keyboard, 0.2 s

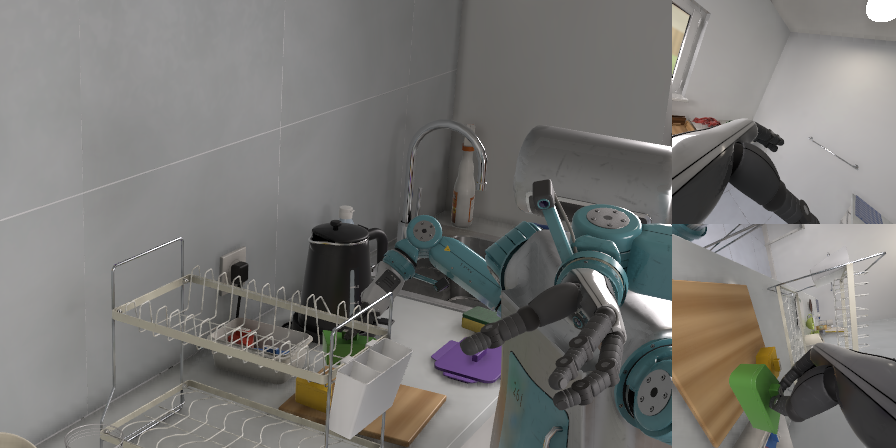R 71 838 1899, -53 83 18, -34 -1 -94, 0, tips 15 37 124, 16 59 125, 7 44 68. L 169 392 840, -80 34 -50, -49 13 86, 96, tips 15 12 123, 21 -106 124, 4 -106 125. Base. Camera 956, 2 32 95, 100 -5 0

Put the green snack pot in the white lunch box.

R> a14 r30 w11 e1 middle 0 0 -1
